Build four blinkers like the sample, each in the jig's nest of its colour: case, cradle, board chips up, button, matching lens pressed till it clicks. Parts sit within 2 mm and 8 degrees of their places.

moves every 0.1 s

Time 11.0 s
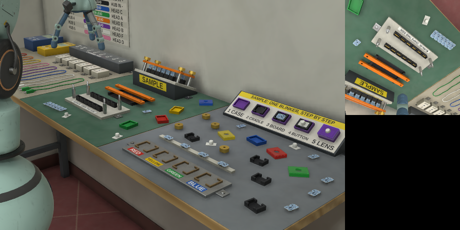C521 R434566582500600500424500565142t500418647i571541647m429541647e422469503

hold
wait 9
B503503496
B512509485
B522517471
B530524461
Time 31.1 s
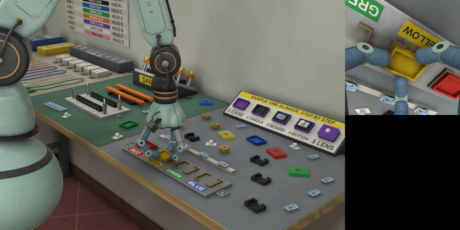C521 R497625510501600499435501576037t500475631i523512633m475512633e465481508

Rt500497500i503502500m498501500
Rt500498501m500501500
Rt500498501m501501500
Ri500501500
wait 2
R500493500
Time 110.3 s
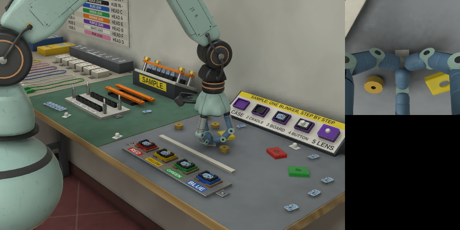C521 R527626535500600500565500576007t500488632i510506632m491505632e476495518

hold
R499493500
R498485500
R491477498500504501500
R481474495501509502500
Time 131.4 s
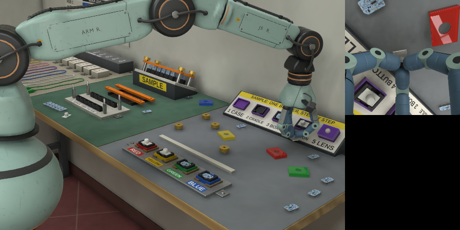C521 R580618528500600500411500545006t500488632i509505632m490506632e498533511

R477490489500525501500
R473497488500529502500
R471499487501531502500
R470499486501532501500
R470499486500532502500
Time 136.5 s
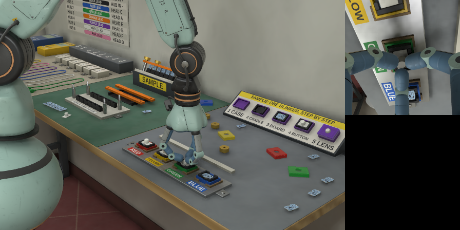C521 R509621496500600500600500498013t500485632i512507633m487506632e468482500

Rm498502501
Ri502501500
hold
hold
R500493500
R499486502t500498500i501501500m498501500
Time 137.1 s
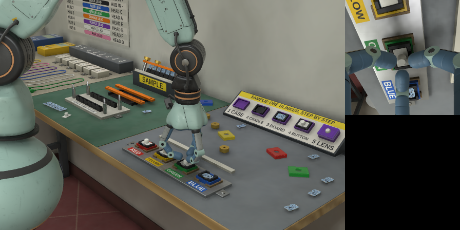C521 R509619496500600500600500498017t500484632i514508633m486508632e467481500

R492486508500502500500
R484490517500505500500
R475495528499508500500
R468499537500510500500
R462500543500512500500
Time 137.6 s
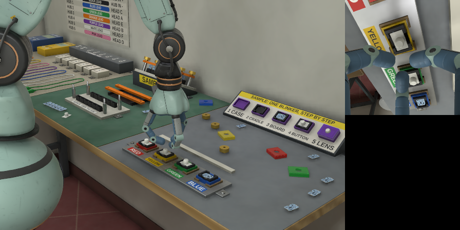C521 R497616510500600500599500485020t500482632i515509633m484509633e458476505

R459500545500514500500
R458500546500514501500
R457500546501513501500
R456500546501513500500
R457499545501514500500
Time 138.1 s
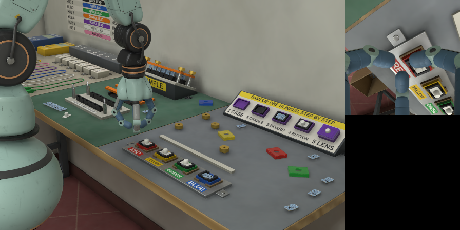C521 R474615535501600499592499461020t500482632i515509633m484509633e447472516

R456500545501514501500
R456500544501514501500
R455500545501514501500
R455500545501514501500
R454501544500513501500
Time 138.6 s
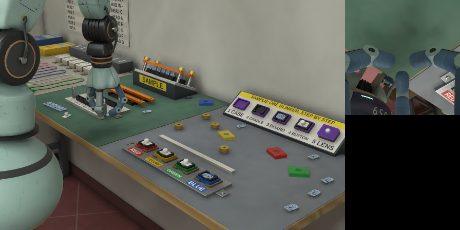C521 R449615559500600500579499438020t500482632i515509633m484509633e437472526

R453501544500513500500
R454500543501514500500
R454500543501514501500
R456502540501513501500
R460505537501512501500
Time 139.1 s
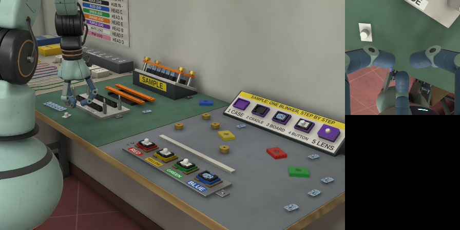C521 R425616581501600500561499421020t500482632i515509633m484509633e427476539

R468508529500509501500
R477509521500507501500
R488506511
hold
hold
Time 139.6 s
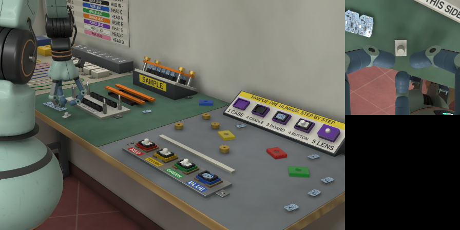C521 R417619589500600500555500416020t500482632i515509633m484509633e422480546

hold
R499509501500499500500
R498516501500498500500
R499517501
R500514501
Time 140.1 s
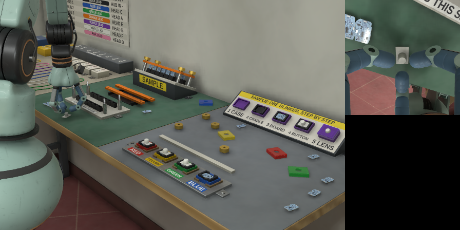C521 R416625589500600500556500417020t500482632i515509633m484509633e422483550

R500509499
R500505499t500505500i495497499m504498500
hold
R500501501t500505500i496497500m504498500
R500500501t500504500i496497500m504498500
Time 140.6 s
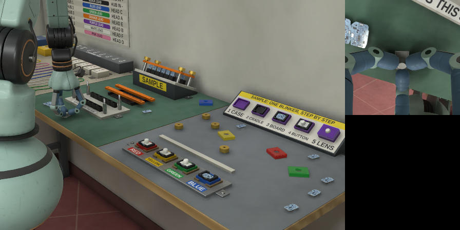C521 R416627589500600500556500417011t500487632i511506632m488507633e422485552

Rt500504500i496498500m504498500
Rt500504500i496498500m504498500
Rt500500499i498499498m502499498
R500499500t500501498i497498497m504498496
R500494500
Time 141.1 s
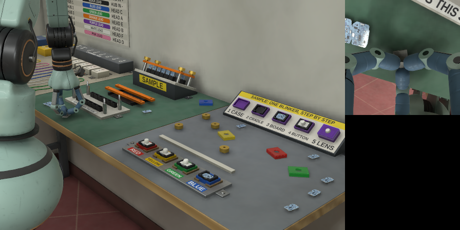C521 R416626589500600500556500417007t500488632i509505632m490506632e422485552

R501486499m502498498
R508478493500498500500
R517474485501495500500
R528481475501492501500
R536490469500490501500
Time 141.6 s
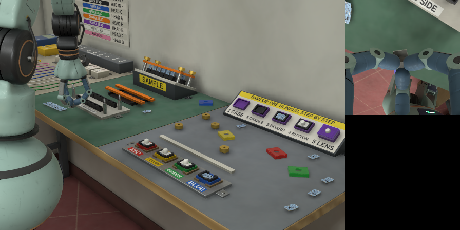C521 R425616581499600501563502422007t500488632i509505632m490506632e425477541

R541496464500489500500
R543498460501488500500
R544500459501487500500
R544500459501487500500
R544500459500487500500
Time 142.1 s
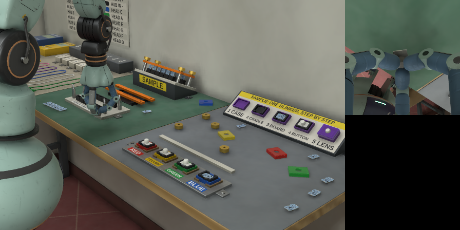C521 R449615560498600503579504439007t500488632i509505632m490506632e435472528

R543500458500487500500
R543500457501487500500
R544500457501487500500
R543500458501487499500t500503498i499498498m501498499
R543501457500487499500
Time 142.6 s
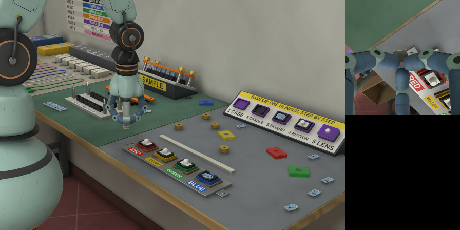C521 R472615537496600505591505459007t500488632i509505632m490505632e445472517

R543501456500487499500
R542501456501487500500
R541500456501487500500
R541501456501487500500
R541501456501487499500
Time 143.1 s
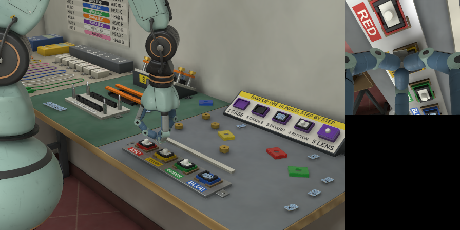C521 R494615513495600507598506482007t500488632i510505632m489505632e456475507

R541501456500487499500
R540500455500487500500
R539501455501487500500
R537501457501488499500
R533502461501490499500
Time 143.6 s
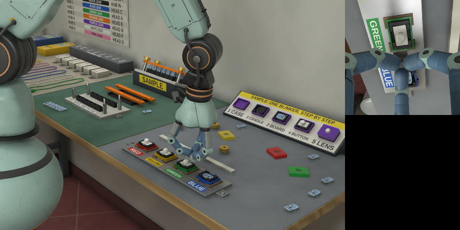C521 R514615489494599508600506505007t500488632i510505632m489505632e468481495

R526503469500492499500
R519504478500494499500
R510503489i498498499m503499498
R503501497500499500500
hold
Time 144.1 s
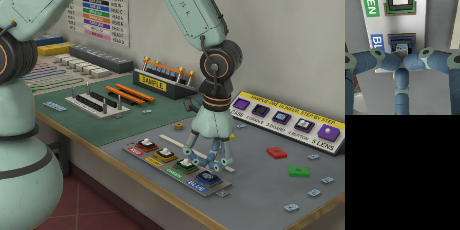C521 R521616481493599509599505513007t500489632i510504632m490505632e473485490

hold
hold
R500503501500502500500
R500505501500505500500
R500506500500506500500
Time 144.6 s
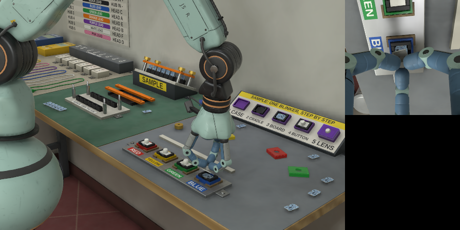C521 R521618481494599509600506508007t500489632i510504632m490505632e474486490

R500506500500505500500
R500506500
R500505500500501500500
R500504500i497499498m502499499
R500503500
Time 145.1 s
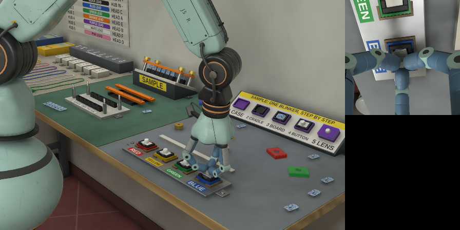C521 R521620481494599509600506504007t500489632i510504632m490505632e475487489

hold
R500501500498500499500
R500502500494500496500
R499502501491500494500
hold
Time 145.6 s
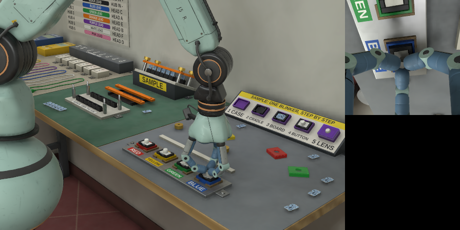C521 R521621481500600500600500504007t500489632i510505632m490506632e474486492

R501500500
hold
hold
hold
hold
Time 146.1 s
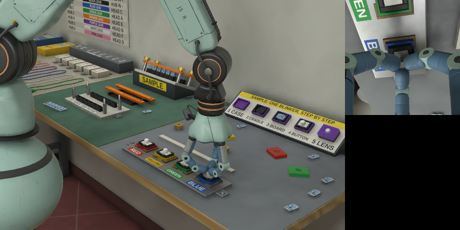C521 R521621481500600500600500504007t500489632i510505632m490506632e474486492

R500501499t500502499i498499499m502499499
Rt500501500i499500500m501500500
Rt500499500i501500500m499500500
Rt500497500i503502500m497502500
Rt500496500i504502500m496502500
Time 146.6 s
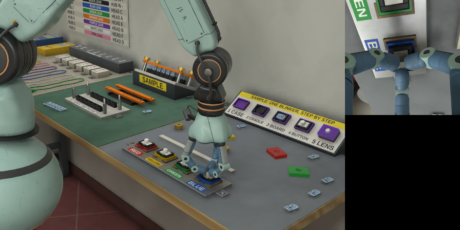C521 R521621481500600500600500504010t500487632i511506632m488506632e474486492

Ri504502500
Rt500498500i502502500
Rm499501500
hold
Rt500499501i501501501
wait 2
R500492500
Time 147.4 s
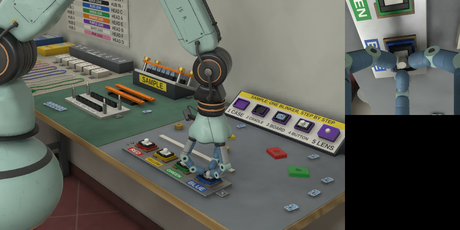C521 R521621481500600500600500504017t500484633i514508633m486508632e474486492

R501486501500499500500t500494500i505503500m495503500
R505486504500494500500t500485500i513507500m487508500
R511490509500488500500i512507500
R518495514500481500500
R523499518500475500500
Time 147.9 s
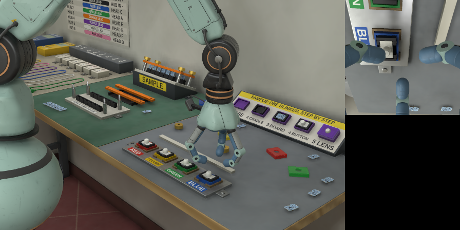C521 R527615485500600500597500526046t500469633i526515633m473516632e472485494

R526500521500471500500
R528500523500468500500
R529500523500467500500
R530500524500467500500
R529500523501468499500
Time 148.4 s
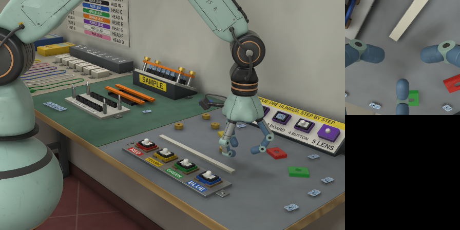C521 R542615498499600499565501576047t500468633i527516633m473516632e479492499

R529501523501468499500
R530500523500467500500
R530500523500467500500
R529500524501467500500
R528501523501468499500
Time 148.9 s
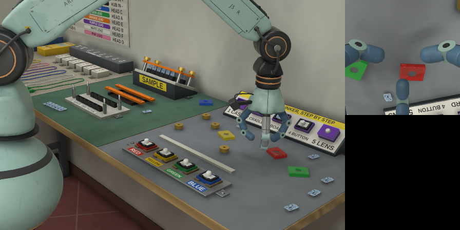C521 R558615510499600500509500600047t500468633i527516633m473516632e486503504

R527503521500470499500
R525505520500472499500
R520508515500479500500
R514510511500485500500
R507507506501492499500
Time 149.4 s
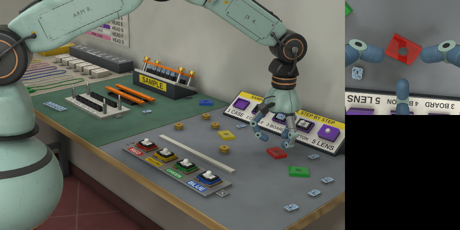C521 R569619519499600499468500595047t500468633i527516633m473516632e493516508

R502502502501497499500
hold
hold
R500508497500501500500
R499515494
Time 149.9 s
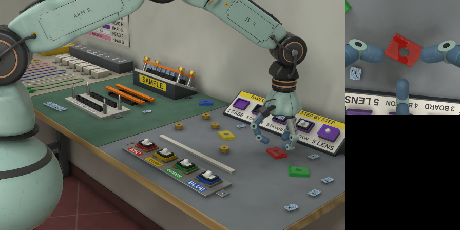C521 R569621518500600500468500595047t500468633i527516633m473516632e493517508

R499517495500501500500
R500514499
R500510501
R500505501t500505500i494497500m505497500
Rt500500501i498499499m501499500
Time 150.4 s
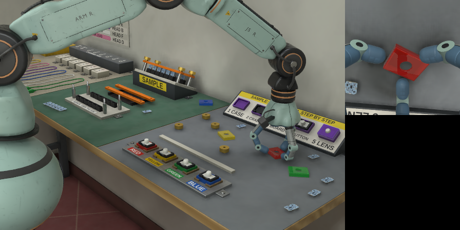C521 R569627518500600500468500595043t500471633i525515633m474515632e495520508

Rt500502499i496498498m503498499
R500500499t500506500i495497500m504498500
Ri496498500
Ri499500501m501499501
Rt500499500i499500500m501500500
Rt500500499i496498498m504498498
Rt500501498i495497497m505498497
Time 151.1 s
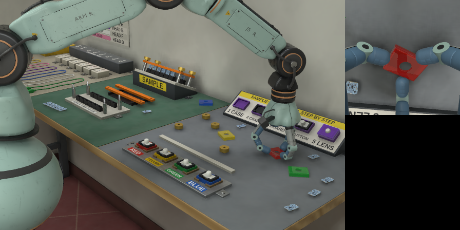C521 R569627518500600500468500595036t500475632i523512633m476513633e495520507

hold
Ri495498498
Rm504498498
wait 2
R500493500
R498485500m505499498
R489477501500499500500t500501500
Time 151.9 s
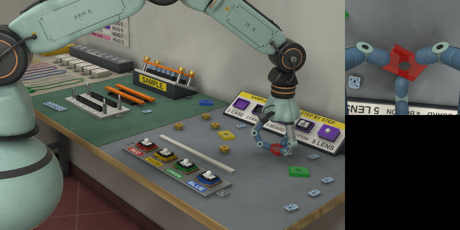C521 R568623517500600500468500595036t500475632i522512633m476513633e494518507

R478473502500497500500
R464480504500495500500
R453489504500494501500i495499498
R446495505500494501500
R442497505500493501500
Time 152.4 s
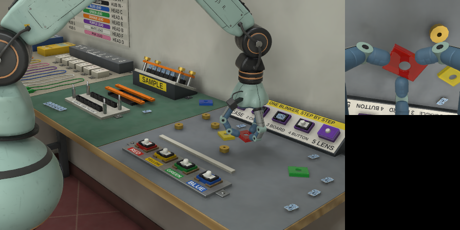C521 R545615520500600500459500591036t500475632i522512633m476513633e481498509

R439499505499492501500
R439500505499492501500
R440500505500493501500
R440500505500493501500
R440500505500493501500
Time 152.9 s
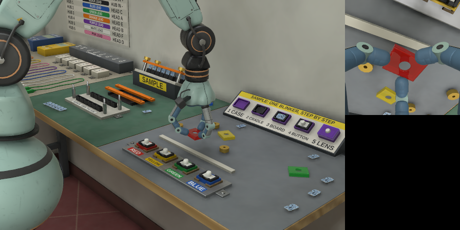C521 R512615523501600500447501584036t500475632i522512633m476513633e465482511

R441500505500493501500
R445501504500493501500
R449502504500494501500
R460503503500495501500
R471504502500496501500
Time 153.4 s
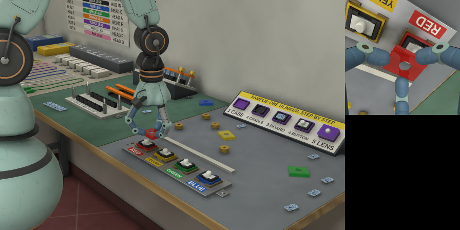C521 R486616525500600500437500578036t500475632i522512633m476513633e453474513

R485503501
hold
hold
hold
R501501500
R500503501500500499500
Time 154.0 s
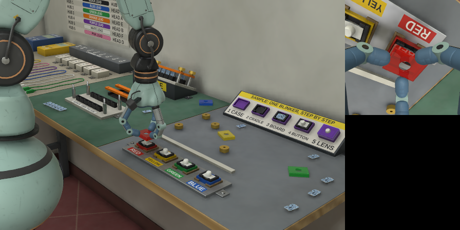C521 R484617525500600500437500577036t500475632i522512633m476513633e452474513

R500505501
R500505501500500499500
R500505500500500499500
R500506500499500498500
R500506500
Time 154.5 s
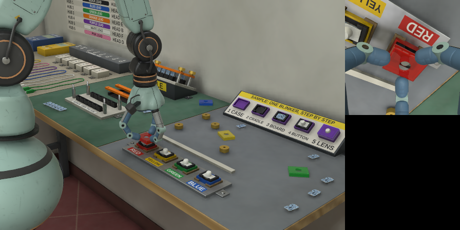C521 R484619525502600499437502577036t500475632i522512633m476513633e454475515

R500505500
R500504500
R500504500i494499497
R500503500
hold
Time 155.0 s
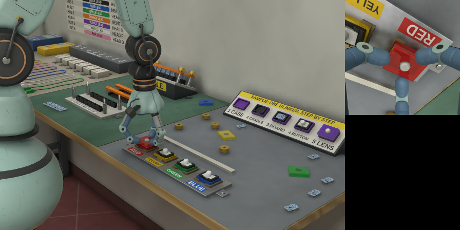C521 R484622525503600499437503577036t500475632i522512633m476513633e456477516

R500501500
Rm505500498
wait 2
Rt500500501i497499499m504500499
Rt500500501i499500500m501500500
Rt500498500i501501500m499501500
Rt500496500i503502500m497502500
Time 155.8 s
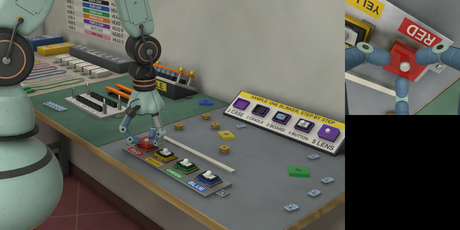C521 R484622525503600499437503577036t500475632i522512633m476513633e456477516

hold
Rm498501500
Rt500499500m501500500
Rt500499500m501500500
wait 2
R500497500501499501500i500501500
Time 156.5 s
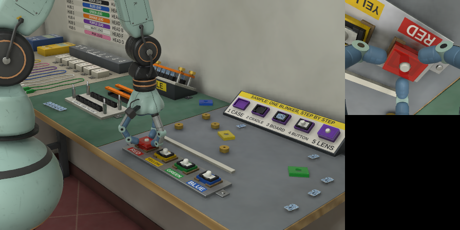C521 R484622525503600499437503577043t500471632i525514633m474515633e456477516

R500495500501499503500t500501501i499500500m501500500
R500496501t500503499i496498498m504498498
R499498503t500501500i499500500m501500500
Rt500502499i497498499m503498499
Rt500500501i501500501m500500501
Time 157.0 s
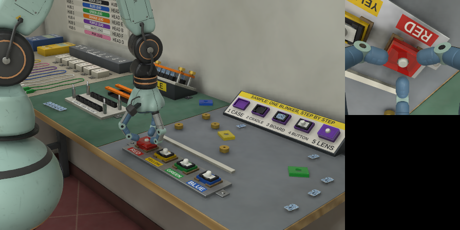C521 R484620526500600500436500577038t500473632i523514632m476514632e455476515

hold
Rt500504501i496498501m504498501
Rt500505500i496498500
Ri495498500m505497500
Rt500504500i495497500m505497500
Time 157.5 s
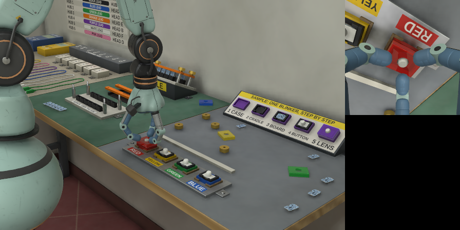C521 R484620526500600500436500577029t500478633i519511633m481511633e455476515

hold
Rt500503500m503498500
Rt500500499i498499499m502499499
Rt500502498i496498497m505497497
Rt500500499i498499499m502499499
R500502500t500502499i497498498m503498498
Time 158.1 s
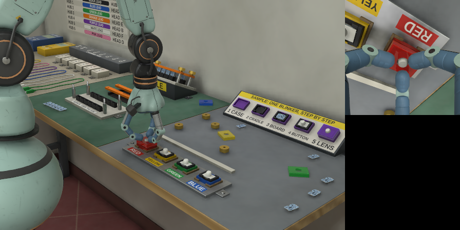C521 R484620526500600500436500577018t500481631i514508631m487508631e455476515

R500504500t500499501i502501501m498501501
R500505500t500501501
R500504500i502501502
R500506500i502501502m497502502
R500508501t500500502i503501502
